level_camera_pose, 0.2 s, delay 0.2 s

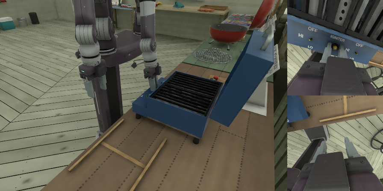R -192 378 595, 0 100 1, -53 1 -85, 60. L 58 473 775, 17 98 -7, -40 1 -92, 26. Base. Camera 594, 0 56 83, 100 0 0
R452594399500600501447501415060 L514618444517598493460501408026 B500500500

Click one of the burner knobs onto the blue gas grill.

L520604448517598493460501409034
